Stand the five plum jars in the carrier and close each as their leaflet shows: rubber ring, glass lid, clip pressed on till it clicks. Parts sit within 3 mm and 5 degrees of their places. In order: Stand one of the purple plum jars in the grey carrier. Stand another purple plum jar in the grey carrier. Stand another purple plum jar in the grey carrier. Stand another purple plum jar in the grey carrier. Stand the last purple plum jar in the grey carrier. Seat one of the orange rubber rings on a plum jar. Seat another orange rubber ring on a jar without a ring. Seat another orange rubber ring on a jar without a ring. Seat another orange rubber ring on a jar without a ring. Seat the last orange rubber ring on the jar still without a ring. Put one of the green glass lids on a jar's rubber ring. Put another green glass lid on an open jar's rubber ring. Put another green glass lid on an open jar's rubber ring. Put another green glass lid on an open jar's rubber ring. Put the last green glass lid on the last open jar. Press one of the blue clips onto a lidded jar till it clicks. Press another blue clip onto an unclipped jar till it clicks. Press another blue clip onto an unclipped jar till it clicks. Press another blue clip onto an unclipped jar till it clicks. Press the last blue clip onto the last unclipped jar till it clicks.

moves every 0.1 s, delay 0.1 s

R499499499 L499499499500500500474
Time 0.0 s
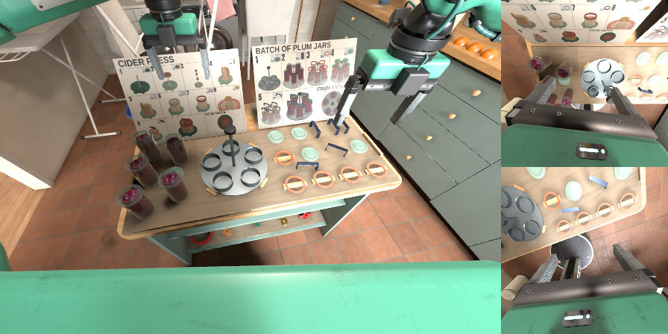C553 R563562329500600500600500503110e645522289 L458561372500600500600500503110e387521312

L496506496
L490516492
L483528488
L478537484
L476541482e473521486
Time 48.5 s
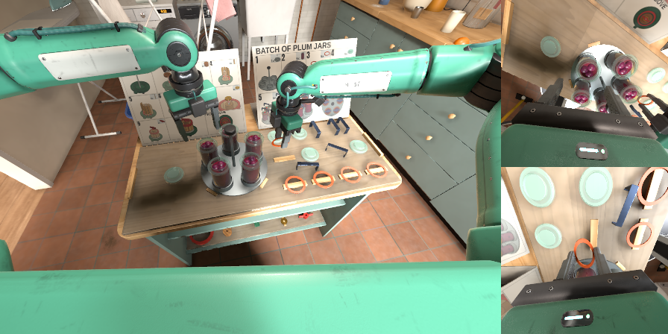C553 R526611366500600500537500407037e608533326 L467586345500600500585500552082e381532311

R464475523 L491491450e483495484
R458483521 L484497449e478499480
R454488516 L477498452e473501475
R452492507500499500500 L467498460
R451493498 L459498469
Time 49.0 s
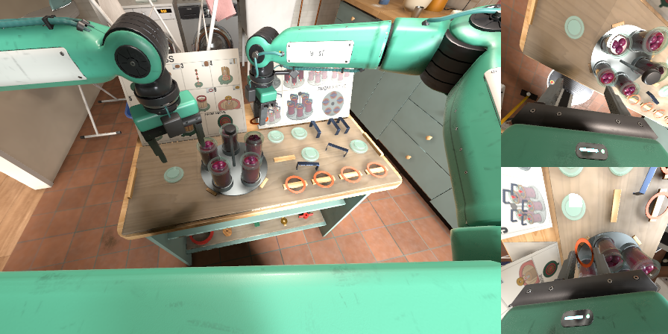C553 R509599376500600500537500407034e587529332 L462581323500600501585500552082e370528300

R453494487 L452498481499500500500
R456495478501500500500e465495502 L449498492
R461497470e470493500 L448498501
R465498464 L450497507
R470499460 L459498510
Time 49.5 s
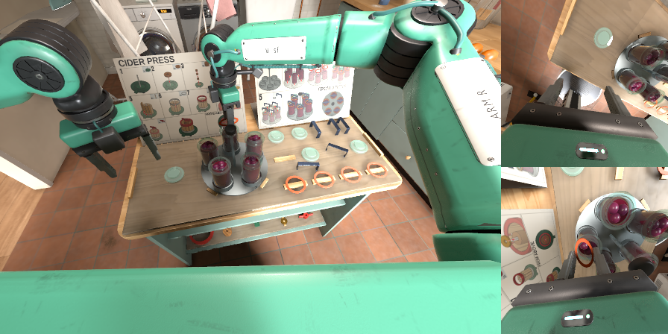C553 R482597369500600501538500407034e568527334 L436580312500600500585500552082e352536275

R474500460 L468498511
R481501468 L479499508
R488502478 L488499505
R495504488 L495499502
R500505495 L499499500
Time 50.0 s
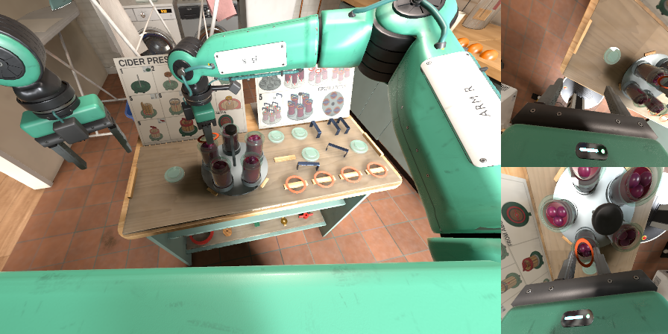C553 R469597352500600501538501407034e560525334 L421579317500600500585500552082e346541264

R501504499
hold
R501500499500499500500
hold
hold
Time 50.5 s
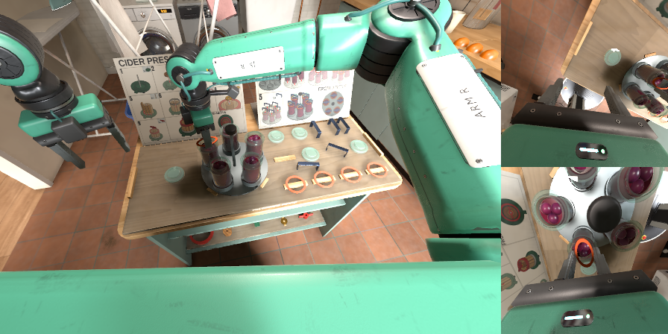C553 R469599351500600501538501408034e559526334 L420579317500600500585500552082e346542264

hold
hold
hold
L502499499
R502499500
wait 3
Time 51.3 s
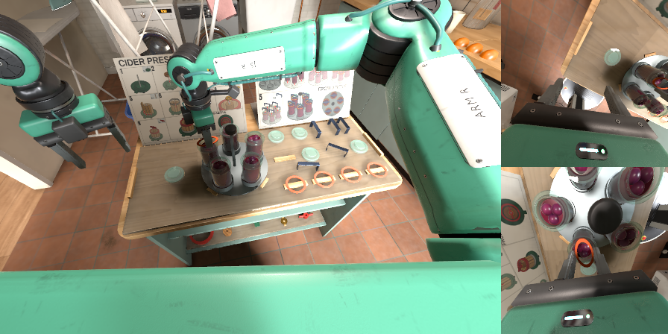C553 R469599351500600501538501408034e559526334 L420579317500600500585500552082e346541264

R500500500
R500501501
hold
R501501499500501500529
R501500499
R501499499500500500500
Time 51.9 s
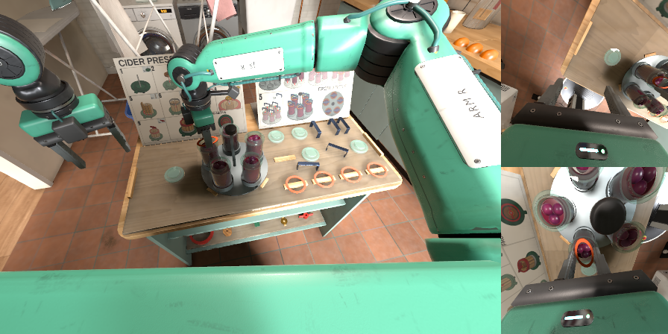C553 R469600351500600501538500407034e559527334 L420579317500600500585500552082e346541264

hold
R501500499
R501504499
R501507499500500500514
R501507499
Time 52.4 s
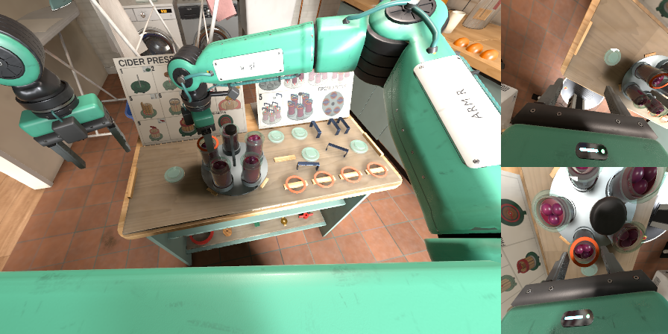C553 R469601352500600500538500407063e559527334 L420579317500600500585500552082e346541264

R501505501
R499502504
R498500507
R499499504
hold
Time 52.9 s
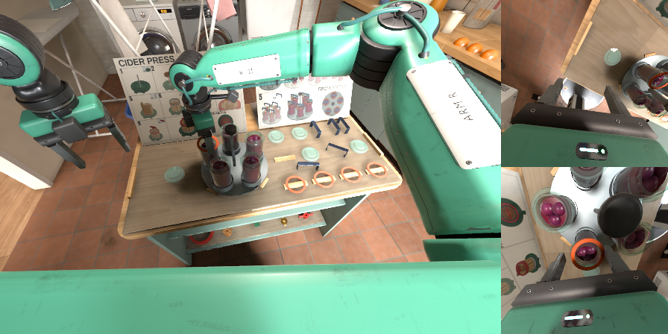C553 R468603353500600500538500407077e558529335 L420579317500600500585500552082e346541264

R502498496
R503497494
hold
hold
hold
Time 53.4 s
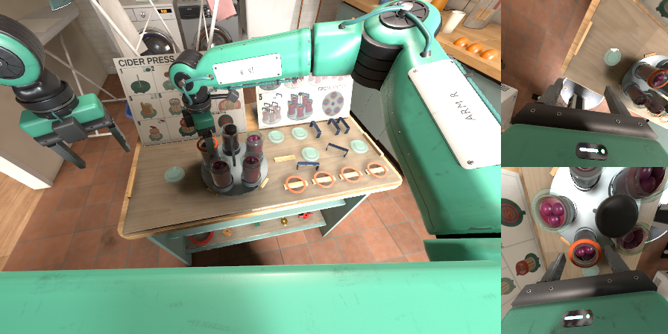C553 R468603353500600500538500407077e558529335 L420579317500600500585500552082e346541264

R504487498
R509473496
R518463495500502500500
R527461494500503500500e524476493 L502498499
R536465493500503500500
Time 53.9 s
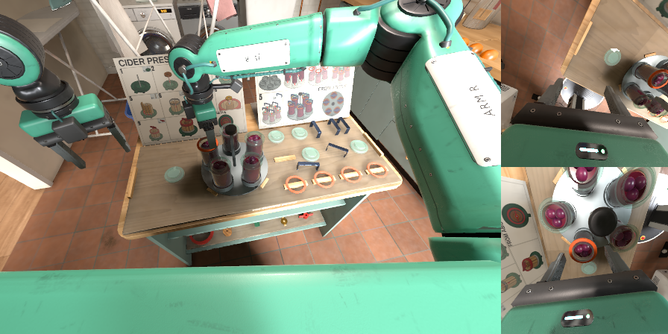C553 R472594351500600500537500407077e563524333 L420579317500600500585500552082e346541264

R542473493500502500503
R547487494499502500500
R549500495499503500500
R549513495500503499500
R546521494500503499500e540508492
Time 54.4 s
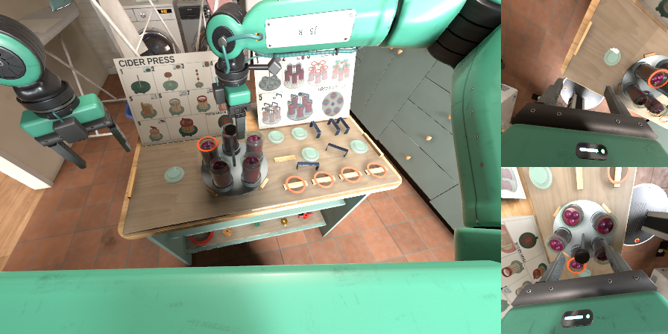C553 R494583349500600500532500405080e585517329 L420579317500600500585500552082e346541264

R543526492499503500500e539510491
R542528491500503500500
R541529489500502500500
R540529486500502500500
R538530483500503500500
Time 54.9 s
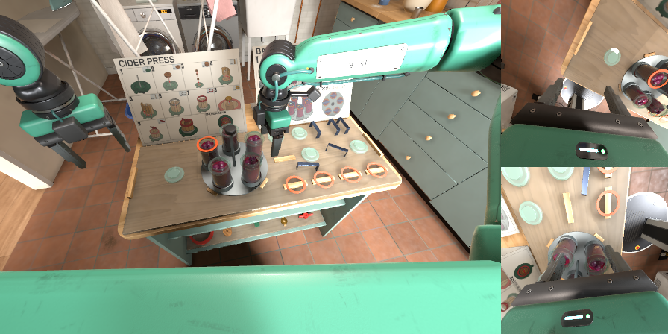C553 R517597346500600501528501404080e606523324 L420579317500600500585500552082e346542264

R536531479500503500500
R533532476499503499500
R529531476e524513488
R521525480500502500500
R512517487
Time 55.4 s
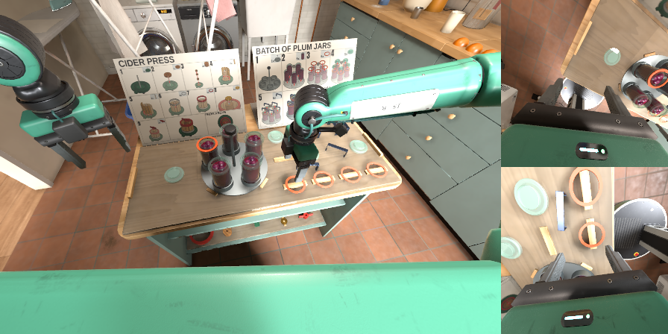C553 R535615335501600500523500403080e622532317 L420579317500600500585500552082e346542264

R506509493500501500500
hold
R501500498
hold
hold
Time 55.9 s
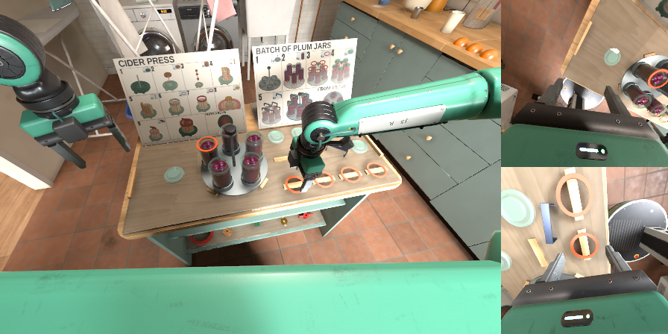C553 R539620332500600500521500402080e625534316 L420579317500600500585500552082e346542264

hold
R500510499
R500520499
R501521500
R501516500
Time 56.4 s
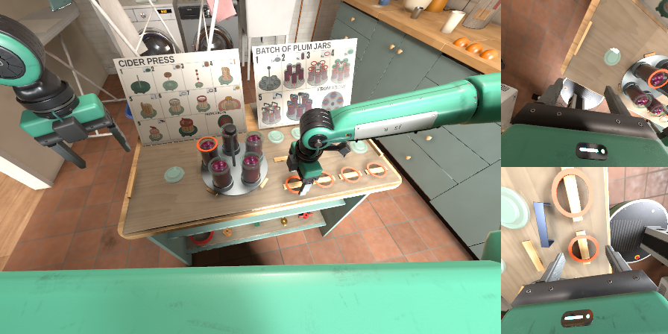C553 R539625332500600500521500402080e625537317 L420579317500600500585500552082e346542264

R500510499
R500506499
R501503499
hold
hold
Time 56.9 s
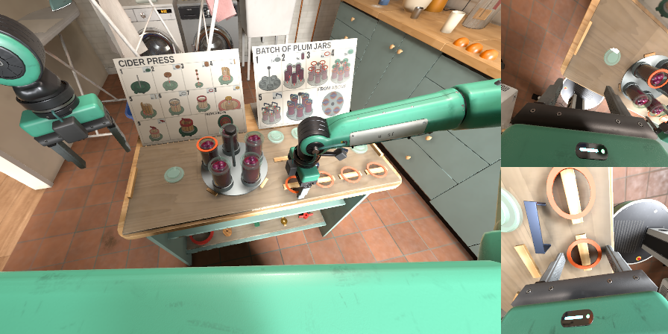C553 R539630332500600500521500402080e624540318 L420579317500600500585500552082e346542264

R500499499500500500460
R500499499500500500460
R500499499500500500460
R501499499
hold
R501499499500500500490
R500499499500500500490
R500499499500500500484
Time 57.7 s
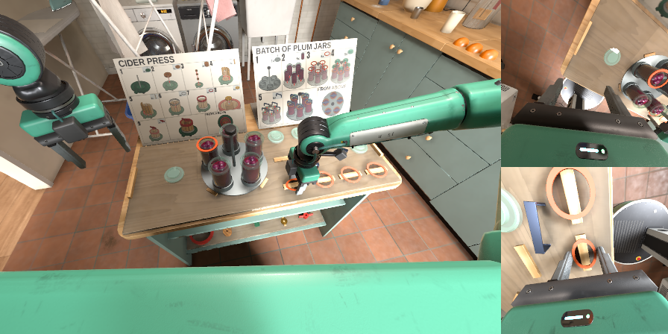C553 R539630332501600500521500402051e624540318 L420579317500600500585500552082e346542264

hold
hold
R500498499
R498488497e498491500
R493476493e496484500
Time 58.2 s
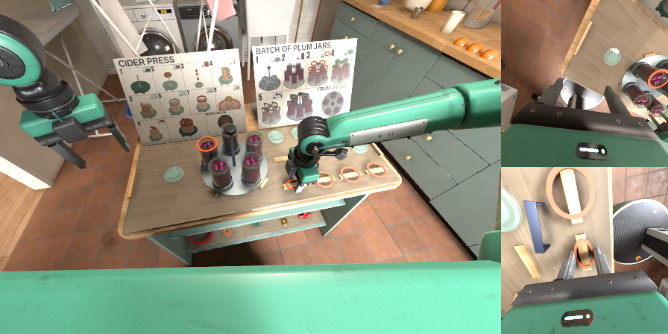C553 R539629332501600500521500402036e624540318 L420579317500600500585500552082e346542264

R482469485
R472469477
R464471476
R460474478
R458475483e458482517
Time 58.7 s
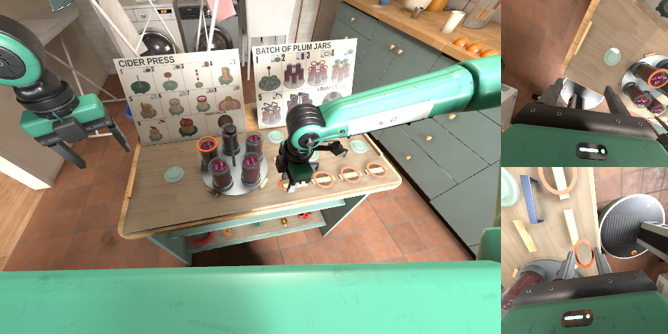C553 R527615324500600500521500402035e615531322 L420579317500600500585500552082e346542264

R467481489
R485491495
R498498498
hold
hold
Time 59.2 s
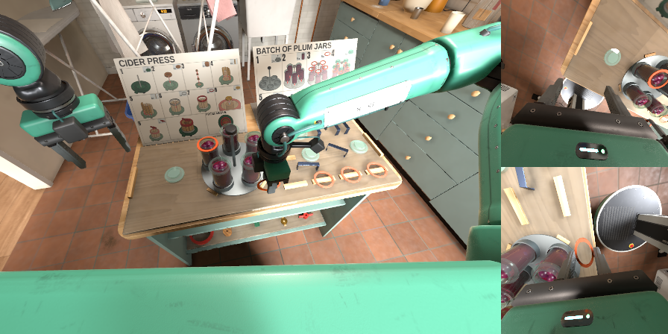C553 R514607318501600500521500402036e603525327 L420579317500600500585500552082e346541264

hold
R496488501
R490477504
R478475509
R466481514
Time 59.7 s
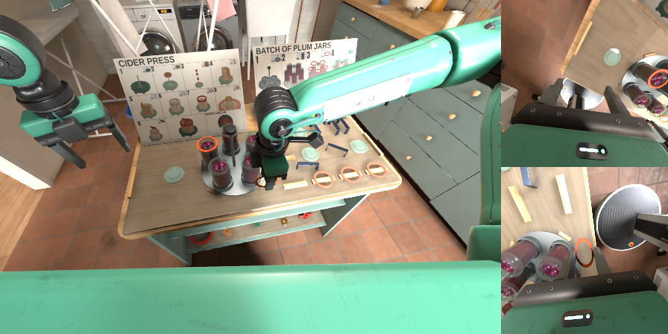C553 R513604319500600500521500402036e601523326 L420579317500600500585500552082e346542264

R458487518
R455493519501500500500e456497511
R455498519e455500510
R457499517e458504509
R467501513e467506506
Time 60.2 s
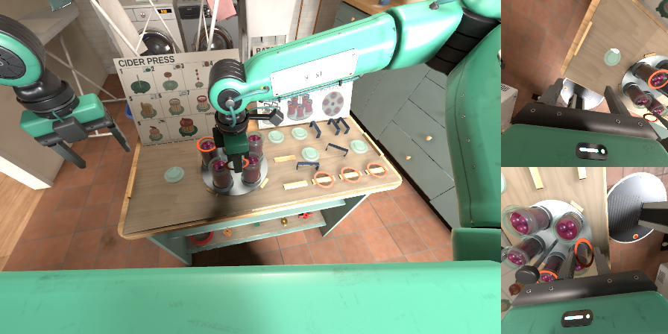C553 R490597328501600500521500402036e581521331 L420579317500600500585500552082e346541264

R479502509
R491504504
R498505501
R501505499
hold
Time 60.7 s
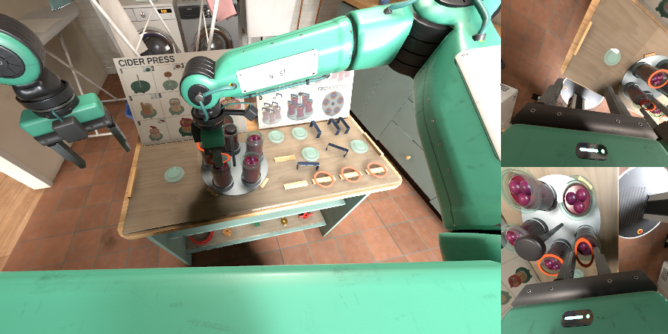C553 R479598333501600500521500402036e570523333 L420579317500600500585500552082e346541264

hold
hold
R501502499
R502504499500500500527
hold
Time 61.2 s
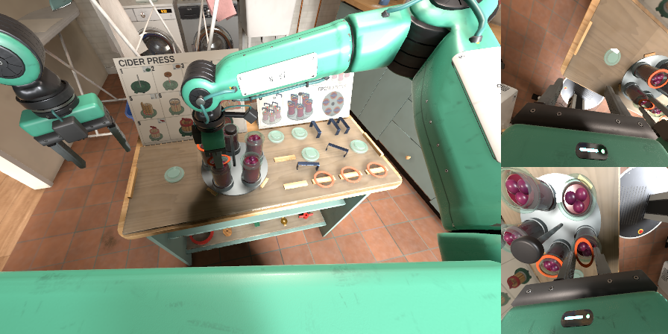C553 R479600333500600501521500402036e570523333 L420579317500600500585500552082e346541264

hold
hold
R501500499
R501504499
R501508499500500500514
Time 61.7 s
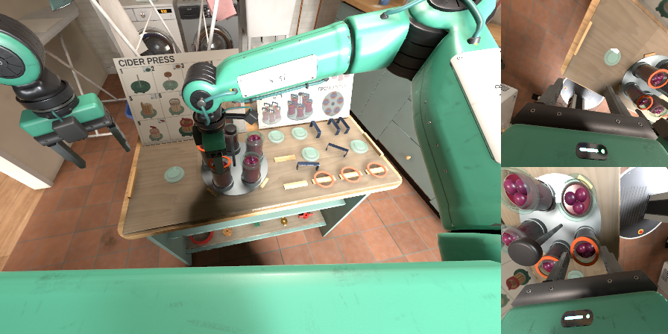C553 R480601333500600500521500402063e570524333 L420579317500600500585500552082e346541264

R501507499
R501504498
R502501494
R503500491
R502499493
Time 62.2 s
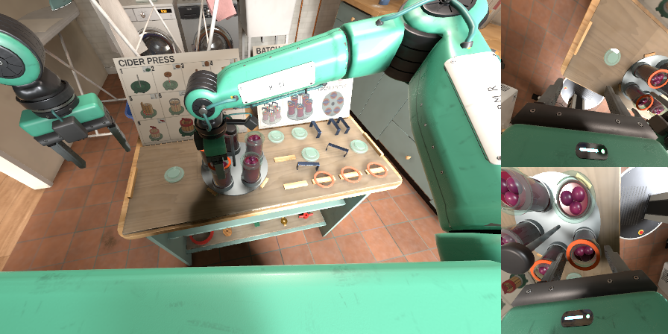C553 R480604331501600500521500402077e570525334 L420579317500600500585500552082e346541264

hold
R500498501
R500498504
R500498503
hold
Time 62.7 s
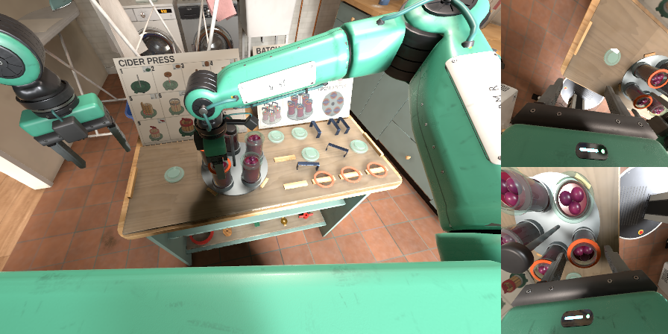C553 R480603332501600500521500402077e570525334 L420579317500600500585500552082e346541264

hold
R503486498
R507473496500501500500
R518468489500503500500
R530472483500504500500
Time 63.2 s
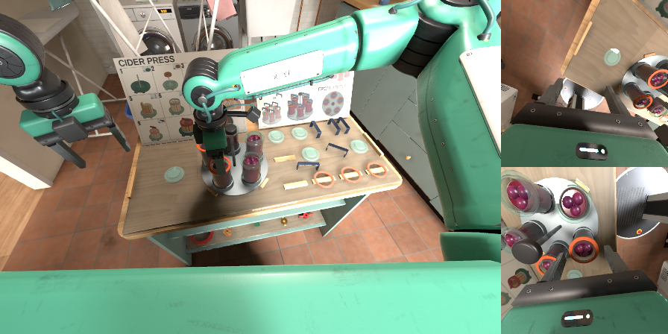C553 R482596331501600500520500402077e572522333 L420579317500600500585500552082e346541264

R541488480500505500500e539488490
R547505480500505500503e542496490
R550514482500505500500e545504490
R550516486499505500500e546507488
R551517490499505500500
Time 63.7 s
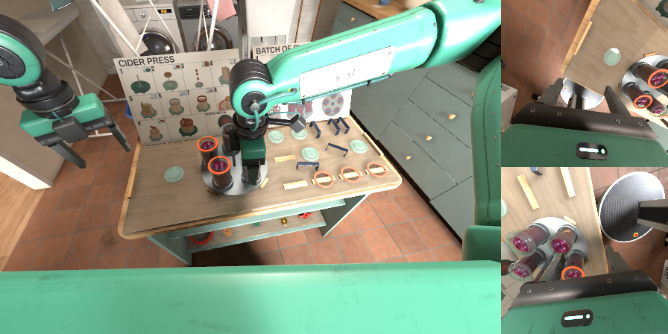C553 R504595322500600501512501401080e592518328 L420579317500600500585500552082e346542264

R551517494500505500500
R551517498500504500500
R550517503500504500500
R549518508500505499500e543515476
R549518512500505499500e541515473
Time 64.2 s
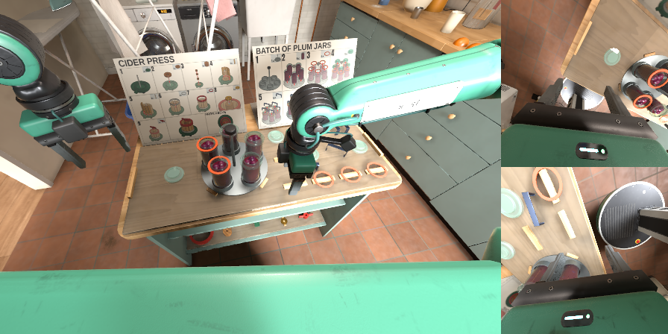C553 R531605322499600501503501400080e619525318 L420579317500600500585500552082e346542264

R547518516500505500500e538517472
R546518520500505500500e533517473
R544519523500505500500
R541519524500505499500
R530517520
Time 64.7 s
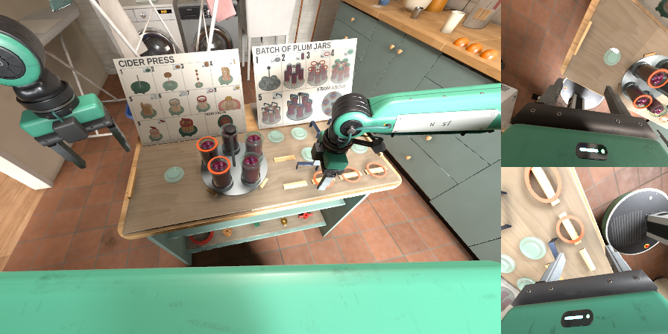C553 R555616332500600500493500400080e639534303 L420579317500600500585500552082e346542264

R519512513501502500500
R509507506
hold
hold
hold
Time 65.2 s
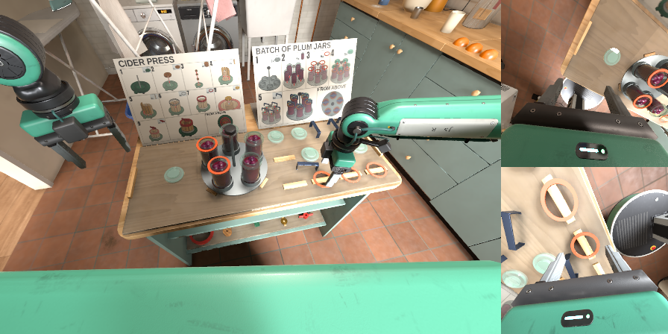C553 R563620338500600500491500400080e643538299 L420579317500600500585500552082e346542264

hold
hold
R499499499
hold
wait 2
R501509498500501499500
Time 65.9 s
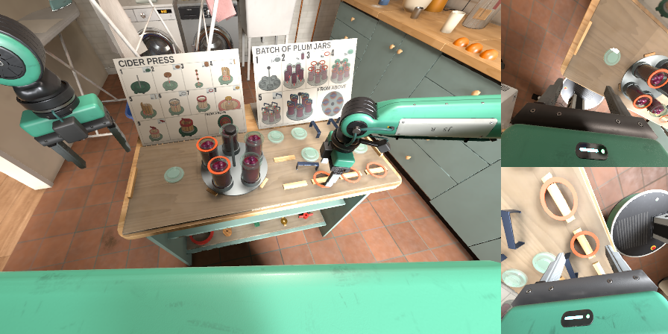C553 R562620338500600500491500400080e643538299 L420579317500600500585500552082e346542264

R502519497
R502520498e497506505
R502515499
R501509499
R500506499
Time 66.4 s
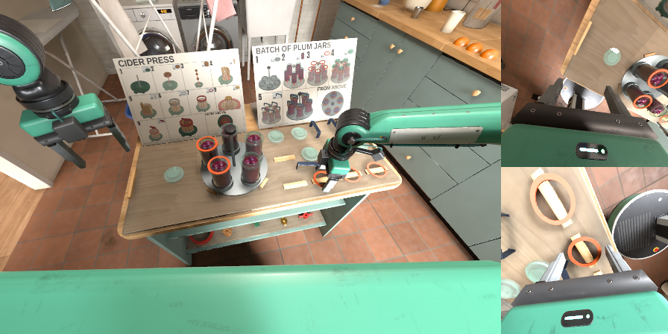C553 R563628337501600500490500400080e642540301 L420579317500600500585500552082e346541264

hold
hold
R500499499500500500460
R500499499500500500460
R501499499500500500464
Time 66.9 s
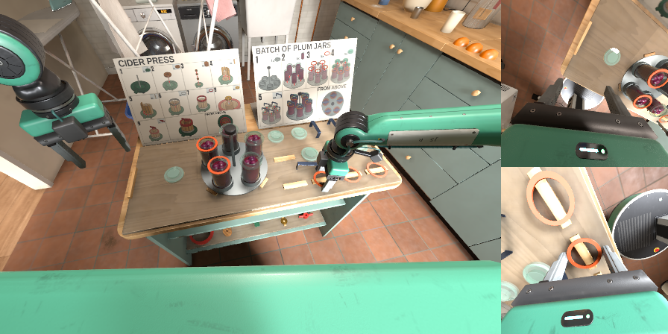C553 R563629337501600500490500400062e642541301 L420579317500600500585500552082e346541264

hold
R500500499500500500497
hold
R500497499
R500486499
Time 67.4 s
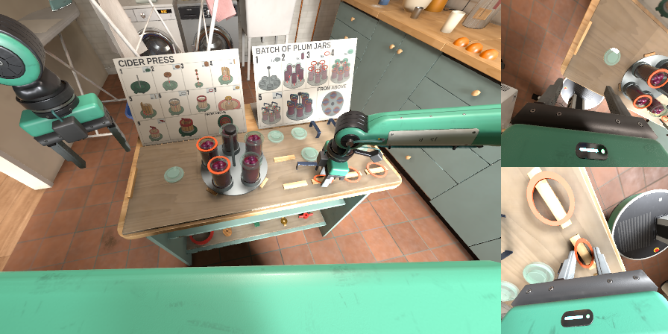C553 R563629337501600500490500400035e642541301 L420579317500600500585500552082e346541264

R497472500
R485462501
R472459502500499500500e482479516
R461464504e472476525
R454469506500499500500e465479530
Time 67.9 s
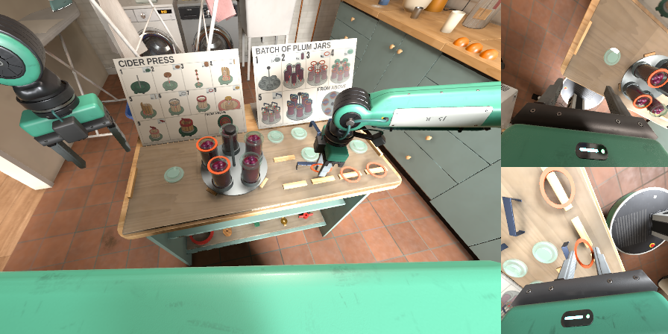C553 R554613338501600500491500400035e639535303 L420579317500600500585500552082e346542264

R452471508e461481530
R453472509e459482528
R453472512500499500500e460482525
R454472514
R455472516
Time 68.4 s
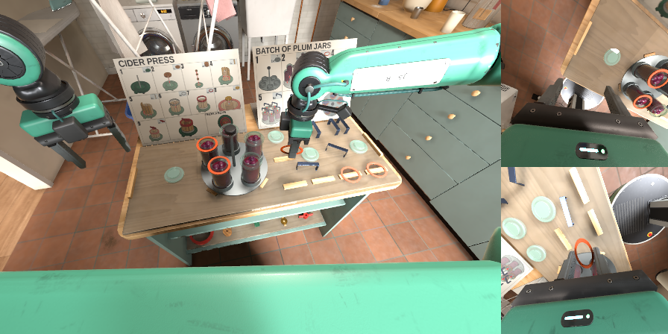C553 R529598343501600500492500400035e619524318 L420579317500600500585500552082e346541264

R455471518 L501499499
R456471520501499501500
R457472521e456489513
R457476524e454491512
R456482527500499500500e451498513
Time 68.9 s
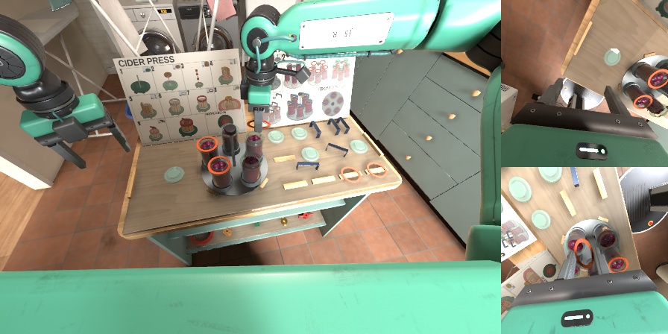C553 R505583354501600500493500400035e596517326 L420579317500600500585500552082e346541264

R457495530500499500500e450505513
R460509530
R471528523501499501500
R483542515
R494539508
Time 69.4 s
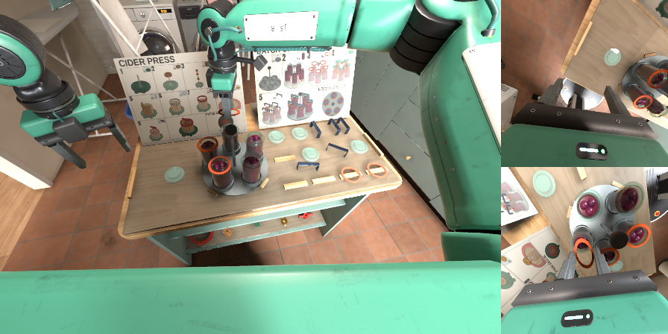C553 R485585367501600499495499400035e572521332 L420579317500600500585500552082e347541264

R499528502
R501517499
R501510499
R501505500
hold
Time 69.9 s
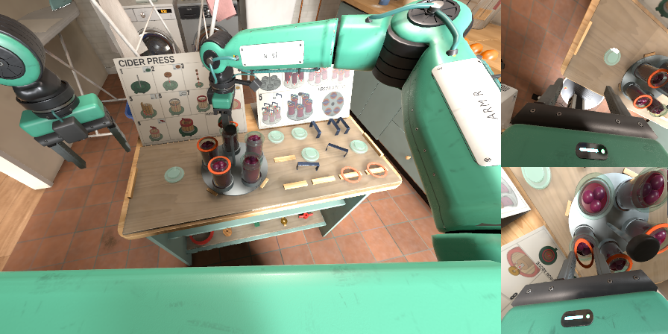C553 R483600369500600500495500400035e569528335 L420579317500600500585500552082e346541264

hold
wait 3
R502499498
hold
R502499499
hold
